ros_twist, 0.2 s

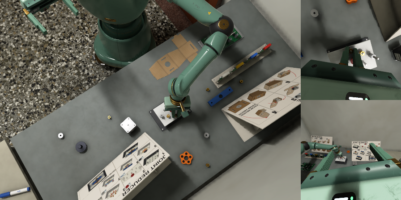R 440 -32 520, 60 78 -14, 79 -57 22, 110. L 593 410 74, 38 9 -92, 25 -97 1, 13. Base. Camera 806 327 1241, -22 -4 -98, -18 98 0

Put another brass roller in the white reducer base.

right_twist: {linear: {x: 0.000, y: 0.000, z: 0.000}, angular: {x: 0.00, y: 0.00, z: 0.00}}
right_gripper: {position: 0.110}
left_twist: {linear: {x: 0.000, y: 0.000, z: 0.000}, angular: {x: 0.00, y: 0.00, z: 0.00}}
left_gripper: {position: 0.028}
cmd_vel: {linear: {x: 0.000, y: 0.000}, angular: {z: 0.00}}
